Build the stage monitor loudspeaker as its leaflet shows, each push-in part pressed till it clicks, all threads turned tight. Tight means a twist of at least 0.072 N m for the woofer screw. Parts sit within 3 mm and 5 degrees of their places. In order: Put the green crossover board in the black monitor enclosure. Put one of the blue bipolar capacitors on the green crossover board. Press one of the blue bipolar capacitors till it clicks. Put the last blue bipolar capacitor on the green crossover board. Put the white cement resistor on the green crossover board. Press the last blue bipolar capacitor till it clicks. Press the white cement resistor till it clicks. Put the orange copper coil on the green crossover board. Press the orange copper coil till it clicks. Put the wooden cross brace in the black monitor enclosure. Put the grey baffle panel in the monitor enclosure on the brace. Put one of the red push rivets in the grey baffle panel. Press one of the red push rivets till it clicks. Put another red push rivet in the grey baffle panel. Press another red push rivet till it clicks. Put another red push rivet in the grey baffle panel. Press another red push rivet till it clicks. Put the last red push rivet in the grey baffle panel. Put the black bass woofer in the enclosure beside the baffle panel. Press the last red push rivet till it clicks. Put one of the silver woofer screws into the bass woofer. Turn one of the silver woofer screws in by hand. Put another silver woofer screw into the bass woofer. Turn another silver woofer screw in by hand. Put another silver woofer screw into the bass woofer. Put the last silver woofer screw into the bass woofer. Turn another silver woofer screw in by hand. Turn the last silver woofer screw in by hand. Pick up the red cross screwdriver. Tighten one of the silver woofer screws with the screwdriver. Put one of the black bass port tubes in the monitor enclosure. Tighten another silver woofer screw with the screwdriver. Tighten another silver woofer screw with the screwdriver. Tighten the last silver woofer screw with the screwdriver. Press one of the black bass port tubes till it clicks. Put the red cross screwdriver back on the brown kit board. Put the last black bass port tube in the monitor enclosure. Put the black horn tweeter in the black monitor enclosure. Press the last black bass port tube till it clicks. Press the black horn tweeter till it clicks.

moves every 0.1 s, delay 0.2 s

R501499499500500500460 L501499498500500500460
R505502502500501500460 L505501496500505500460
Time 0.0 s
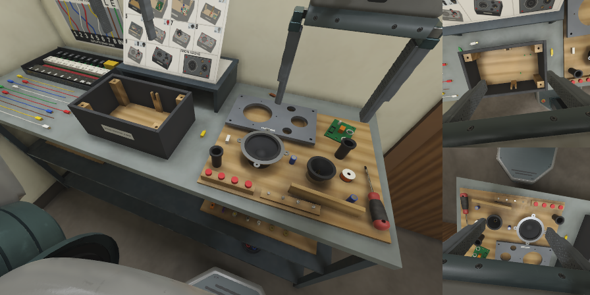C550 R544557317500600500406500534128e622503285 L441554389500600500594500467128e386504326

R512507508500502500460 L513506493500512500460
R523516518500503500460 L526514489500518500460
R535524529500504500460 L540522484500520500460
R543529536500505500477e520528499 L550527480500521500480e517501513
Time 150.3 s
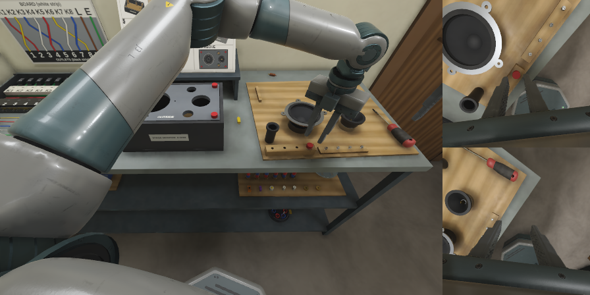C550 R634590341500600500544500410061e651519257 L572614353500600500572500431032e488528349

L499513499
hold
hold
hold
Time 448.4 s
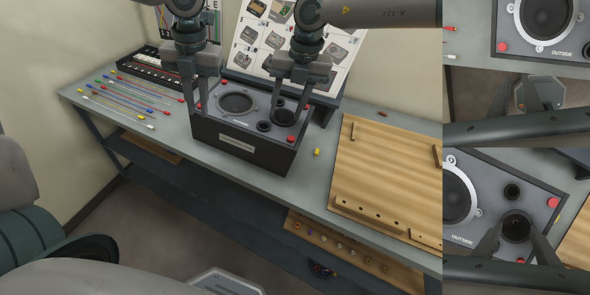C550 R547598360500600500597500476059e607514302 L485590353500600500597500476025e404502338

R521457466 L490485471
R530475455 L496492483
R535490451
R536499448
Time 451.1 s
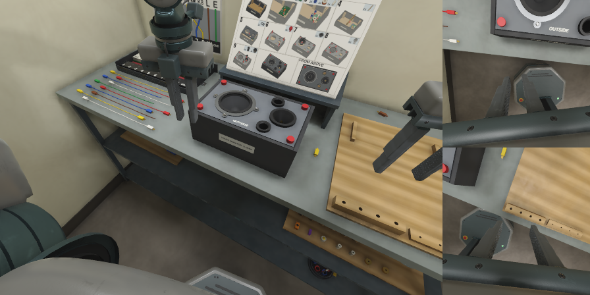C550 R587583303500600500597500476059e651507247 L481583340500600500597500476025e398499332

done
